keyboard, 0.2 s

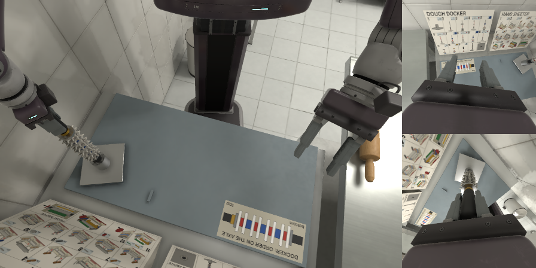R -355 509 265, 0 100 0, -55 0 84, 30. L 216 411 142, -39 68 -62, -83 2 55, 53. Base. Camera 849, 1 91 42, 100 -1 0

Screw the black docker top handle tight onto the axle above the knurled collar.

R> f4 w1 e3 x5
